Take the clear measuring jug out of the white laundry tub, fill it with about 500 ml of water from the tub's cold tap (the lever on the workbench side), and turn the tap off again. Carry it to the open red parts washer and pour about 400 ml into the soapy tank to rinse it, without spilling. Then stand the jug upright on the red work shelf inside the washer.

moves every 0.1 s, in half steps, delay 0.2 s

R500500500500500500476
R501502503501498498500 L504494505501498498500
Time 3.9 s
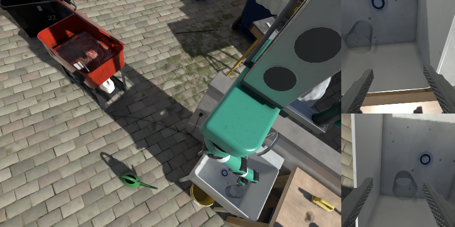C563 R655826285500600500562500579080e613721294 L692825331538588470562500579080e627740382

R503506506500494496500 L512486512500496496464
R499514518501484491500 L527470530503492490500
R491524532502474489500 L540450551504486486500
R475532550504462489500 L552430577507480481500
R463538564507452488500 L557414601509474477500
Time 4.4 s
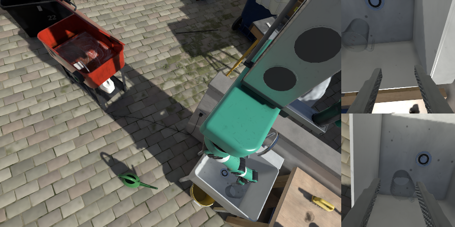C563 R656827286503600500558498581056e611723294 L694822333541587472560498580045e626740382

R451540576507446488500 L555404616512470475500
R441538581507442488500 L548396628513468473500
R434532582507442488500 L538394629515466474500
R428526580507440488500 L529398626514468476500
R423520576508440486500 L519412606512472479500
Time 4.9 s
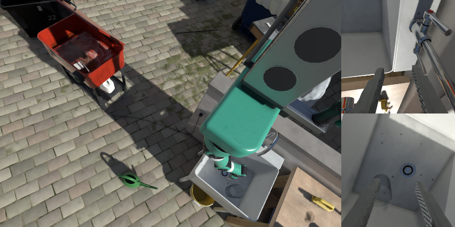C563 R647834300509599507527491596056e598732300 L704805353557581486543485589044e617739387

R420514574508440486500 L511434580509478484500
R416508569508442486500 L505458551508486491500
R412500564508442486500
R409494560507442483500
R407488557507440483500 L502496504501498498500
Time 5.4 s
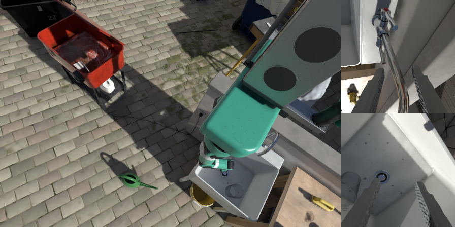C563 R632837314514598516486486598056e578739304 L707790371567574501527475593044e608738388

R406480554507440483500
R405474548507442483500
R403468543507442481500 L500500500
R402462540507442481500
R408458534507444481500
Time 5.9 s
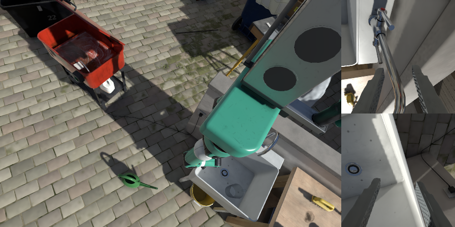C563 R613834325516595526447486584056e557740303 L707790372567574502526474593044e608738388

R417456530507450481500
R433460523506458485500
R450470517504470489500
R469480510504480493500
hold
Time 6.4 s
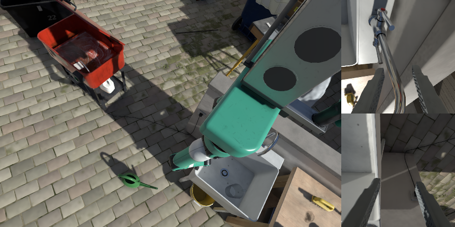C563 R596826331517592535420492560056e538735299 L707790372567574502526474593044e608738388

hold
hold
hold
hold
B500500501
B501498504
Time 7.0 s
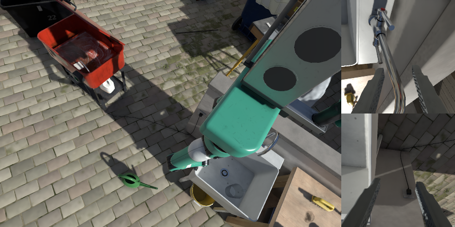C563 R593824332516591538416493554056e534734298 L707790372567574502526474593044e608738388

B501496509
B502494515
B503493520
B504491524
B505489529
B505487534
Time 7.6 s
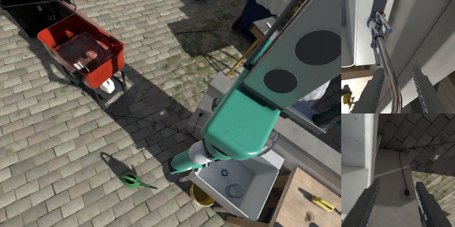C563 R593824330515591538414493551056e535734293 L705790374567574505522474594044e605738386

B506486538
B507484543
B508483547
B509481551
B509480555
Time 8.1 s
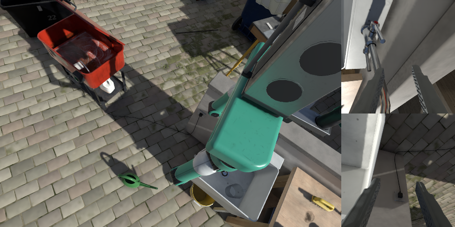C563 R593824323510591540409493540056e540734280 L699790380566574513511474596044e598738380

B510478560
B510477563
B511475567
B512474570
B513473573
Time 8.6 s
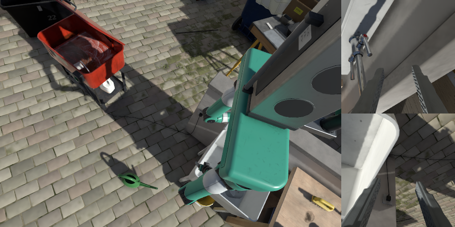C563 R595824311502591541403493521056e552734259 L687790389562574526491474596044e588738369

B513472576
B514471579
B514470582
B515470584
B515469586
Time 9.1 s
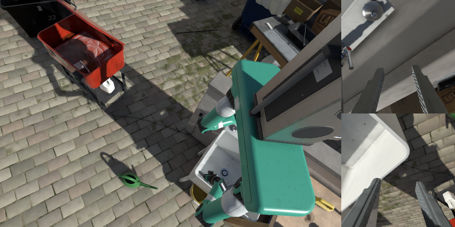C563 R601824297491591540400493495056e573734235 L669790396553574541467474591044e579738351

B516468587
B516467589
B516467590
B516467592
B516467592
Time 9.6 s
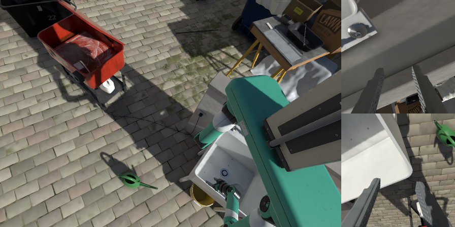C563 R612824284479591536407493465056e604734216 L648790398539574555441474576044e575738329

B516466593
B517466593
B517466593
B517466593
B516466592
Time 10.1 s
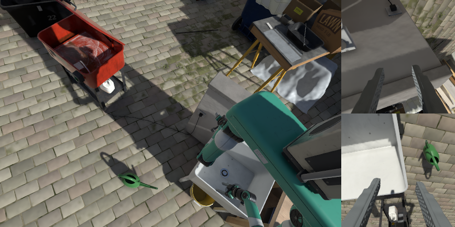C563 R628824273469591527423493437056e642734207 L624790394519574565419474553044e579738304

R500500500 B516467592
B516467591
B516468589
B515468587
B515469586
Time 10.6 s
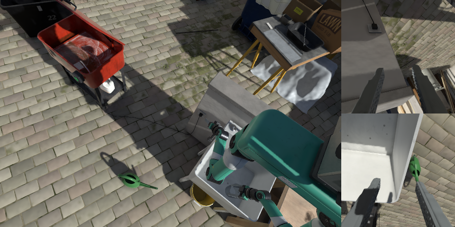C563 R646824269462591516447493415056e681734211 L604790382497574567407474524044e590738282

B515469584
B514470581
B514471579
B513472576
B513473573
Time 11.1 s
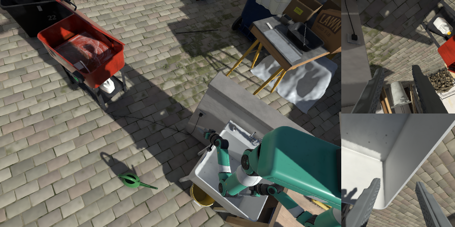C563 R663824270459591504475493403056e714734225 L590790365477574563404474495044e606738266

B512475570
B511476567
B510477563
B510478559
B509479555
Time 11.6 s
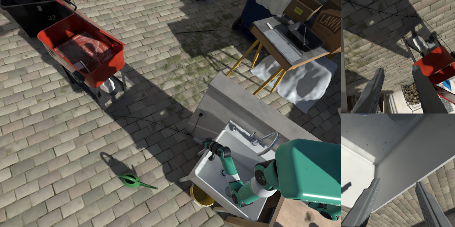C563 R677824276459591493501493400056e738734245 L581790349461574555408474471044e622738256

B509481551
B508483547
B507484543
B506486538
B505487533
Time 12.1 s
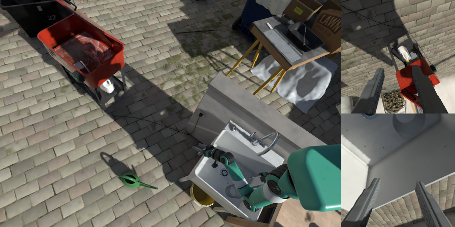C563 R686824282461591485520493402056e752734263 L579790335451574547415474454044e636738252

B504489529
B503491524
B503493519
B503495514
B502497510
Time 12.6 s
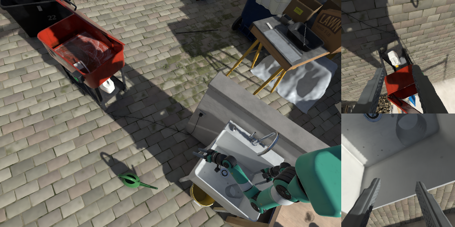C563 R691824286463591481531493405056e759734275 L578790327446574541421474444044e645738251

hold
hold
hold
hold
R500502500 L500502500
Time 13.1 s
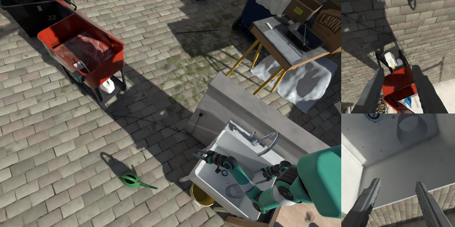C563 R692824287464591480534493406056e760734278 L578790324445574539423474442044e647738251

R500506500e500506500 L500506500e500506500
R500516500e500516500 L500516500e500516500
R500528500e500530500 L500528500e500530500
R500540500e500542500 L500540500e500542500
R500552500e500552500 L500552500e500550500
R500562500e496558502 L500562500e500556500
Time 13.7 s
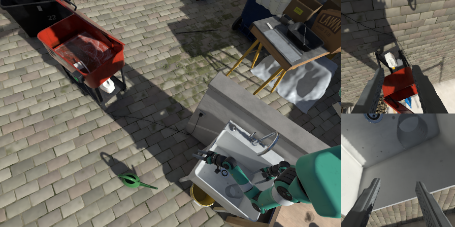C563 R692827287464591480534493406056e760736278 L578792324445574539423474442044e647739251

R500568500e495560501 L500568500e500558500
R500566500e496560502 L500568500e500558500
R500562500e497558501 L500562500e500558500
R500560500e500558500 L500558500e500558500
R500558500e500558500 L500558500e500558500
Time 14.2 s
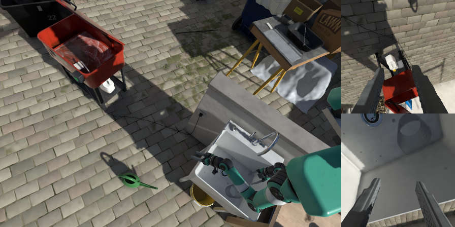C563 R692839287464591480534493406056e759747279 L578805324445574539423474442044e647750251

R500560500e500558500 L500560500e500558500
R500556500e500558500 L500558500e500558500
R500558500e500558500 L500558500e500558500
R500554500e501558498 L500554500e500558500
R500558500e500558500 L500556500e500558500
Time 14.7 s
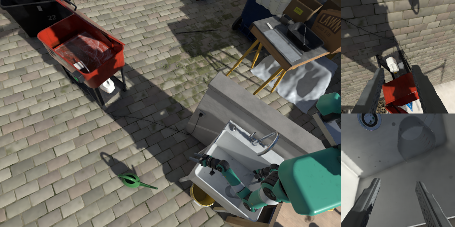C563 R692851287464591480534493406056e759758279 L578817324445574539423474442044e647762251

R500556500e501556498 L500554500e500558500
R500558500e500558500 L500558500e500558500
R500558500e500558500 L500558500e500558500
R500558500e500558500 L500560500e500558500
R500558500e500558500 L500558500e500558500
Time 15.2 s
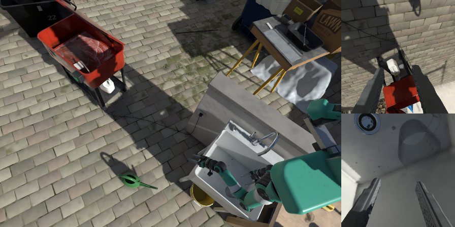C563 R692862287464591480534493406056e759769279 L578828324445574539423474442044e647773251

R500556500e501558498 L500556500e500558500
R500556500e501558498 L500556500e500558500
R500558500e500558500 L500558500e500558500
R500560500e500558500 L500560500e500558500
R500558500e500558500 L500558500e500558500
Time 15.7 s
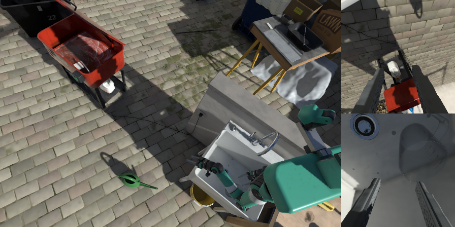C563 R692874287464591480534493406056e759781279 L578839324445574539423474442044e647785251

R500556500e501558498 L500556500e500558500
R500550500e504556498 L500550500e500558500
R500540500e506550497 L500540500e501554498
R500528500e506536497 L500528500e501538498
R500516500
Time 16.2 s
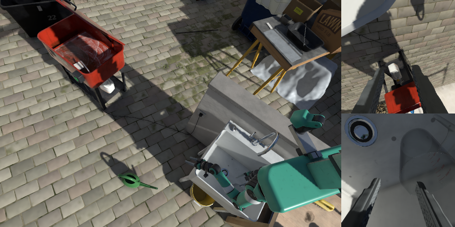C563 R692885287464591480534493406056e759792279 L578850324445574539423474442044e647796251

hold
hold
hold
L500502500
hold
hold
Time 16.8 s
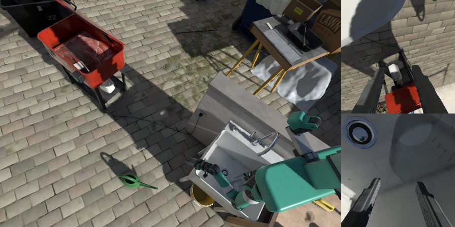C563 R692887287464591480534493406056e760797278 L578853324445574539423474442044e647801251

B499500504
B498499515
B495497531
B492496547
B490494560
B489494569
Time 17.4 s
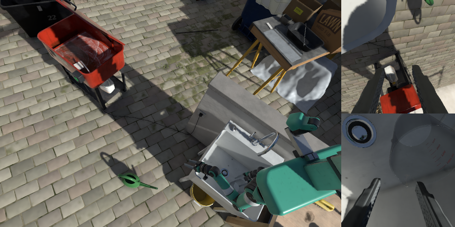C563 R693887287465591478539493408056e760797281 L576853318443574536427474437044e649801249

B488493574
B488493574
B488493571
B489494563
B491495552
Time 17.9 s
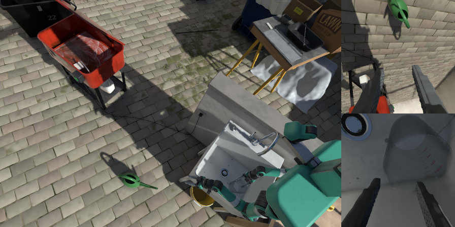C563 R696888284472591470560492421056e763797294 L575853285436574521444474421044e662801237

B494497538
B497499521
hold
hold
hold
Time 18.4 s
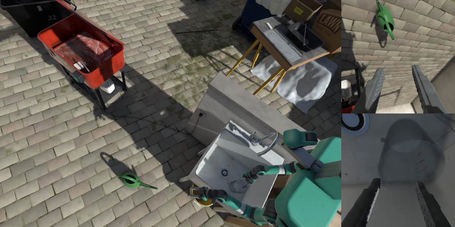C563 R698888283476591466571493430056e762797304 L578853267434574512456474414044e672801230

hold
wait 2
R500492500e500492500 L500492500e500492500
R500480500e500480500 L500480500e500480500
R500472500e500472500 L500472500e500472500
R500476500e500474500 L500476500e500474500
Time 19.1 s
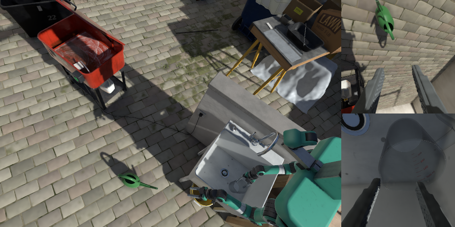C563 R697887283476591466571493430056e762797304 L578852267434574512456474414044e672801230

hold
hold
hold
R499500502
R501504510501506498500
R502510520503514495500
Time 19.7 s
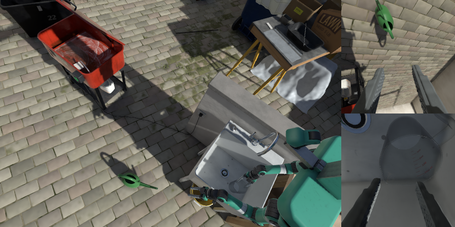C563 R697884283476591466571493430056e762793304 L578849267434574512456474414044e672797230

R504522537507528492500
R503534550509538489500
R500548551510540487500
R496556542509536489500
R491562523507524492500
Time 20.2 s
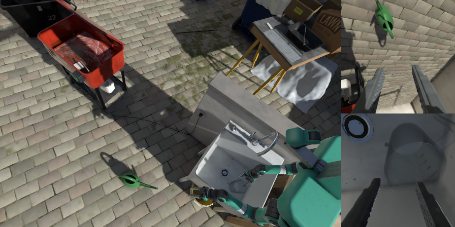C563 R698886287476593471562492422056e762793302 L578849267434574512456474414044e672797230

R488564509
R488560497
R488552493
R491538492
R494526494500500500460
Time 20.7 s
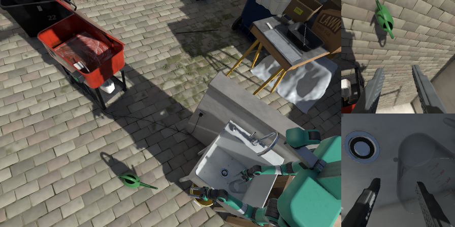C563 R696898292476595479548493413056e753796303 L578849267434574512456474414044e672797230

R498514496500500500460
R498506499500500500460
R500502500500500500460
R500500500500500500465
hold
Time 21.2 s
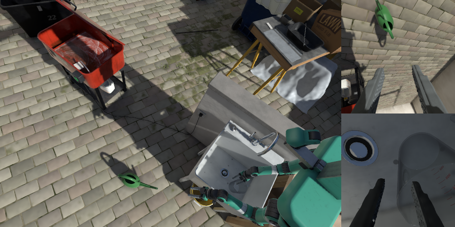C563 R695904291476595479548493412035e748797304 L578849267434574512456474414044e672797230

R500500500
hold
hold
R499492502
R496486507500504500500
R486478520500510500500
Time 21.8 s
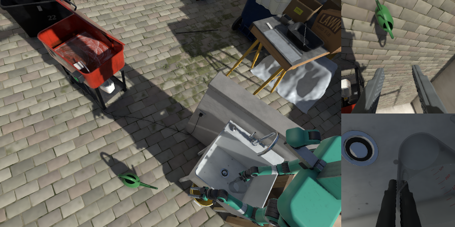C563 R695904291476595479548493412005e748798304 L578849267434574512456474414044e672797230

R472476537500520500500
R457480554500530500500
R446488568500538500500
R441496577500546500500
R441498581501552498500
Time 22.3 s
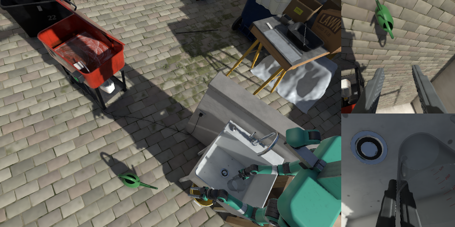C563 R690900297474595482538493408005e749797302 L578849267434574512456474414044e672797230

R444500581501556498500
R447498578501560498500
R450500573500562500500
R453498568500564500500
R457498561500564500500
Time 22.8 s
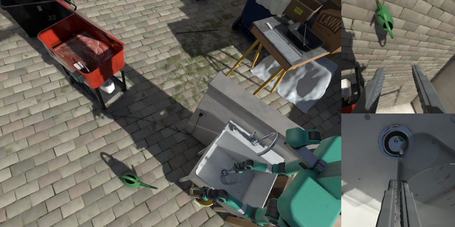C563 R679900312470595492502493400005e740799301 L578849267434574512456474414044e672797230

R459498557500566500500
R464500550500566500500
R465498544500566500500
R468498539500564500500
R471498534500564500500
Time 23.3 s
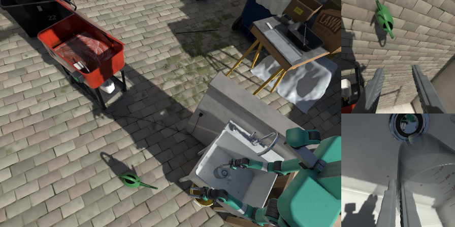C563 R671900324469595506459493409005e732799304 L578849267434574512456474414044e672797230

R471500529500560500500
R473504526499556502500
R479512520499542502500
R487518514499528502500
R494520506
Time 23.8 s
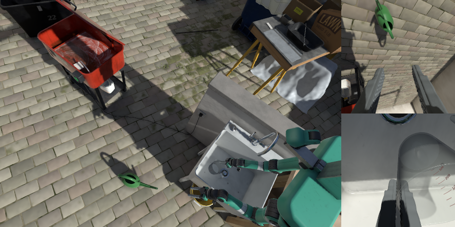C563 R665900330475595519426493433005e723799307 L578849267434574512456474414044e672797230

R499518502498506499540
R498512499498502499540
R500506500498500499539
R500502500500500500500
hold
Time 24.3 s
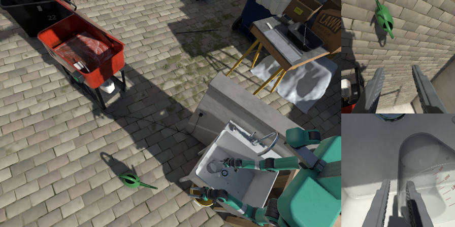C563 R663904331476595520420493440032e715797309 L578849267434574512456474414044e672797230

hold
hold
R503494499
R504484498
R509468493
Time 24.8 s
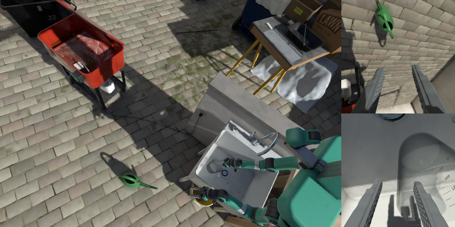C563 R663904331476595520420493440050e715797309 L578849267434574512456474414044e672797230

R512452488
R515440486
R517438487
R513446489
R510460492
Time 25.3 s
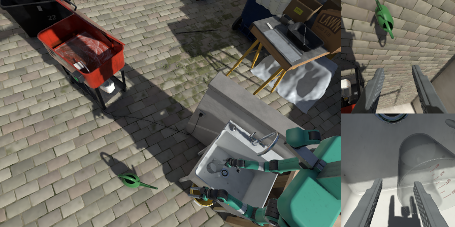C563 R665896330476595520420493440050e724799306 L578849267434574512456474414044e672797231

R506476494
hold
hold
hold
hold
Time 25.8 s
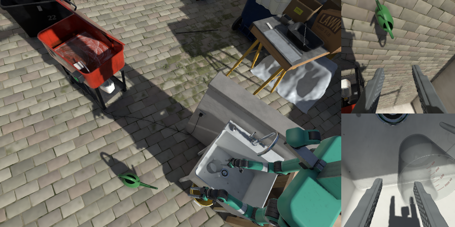C563 R667889328476595520420493440050e732799304 L578849267434574512456474414044e672797230

R500498500 L500498500
R500492500e500492500 L500490500e500490500
R500480500e500480500 L500480500e500480500
R500468500e497466501 L500466500e500466500
R500456500e500454500 L500456500e500454500
R500444500e503448499 L500444500e500446500
R500432500e505444499 L500432500e500444500
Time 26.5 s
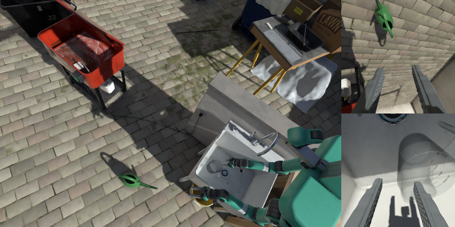C563 R667886328476595520420493440050e732797304 L578845267434574512456474414044e672794230

R500432500e505444499 L500432500e500442500
R500436500e503444499 L500436500e500442500
R500442500e500442500 L500442500e500442500
R500442500e500442500 L500442500e500442500
R500442500e500442500 L500442500e500442500
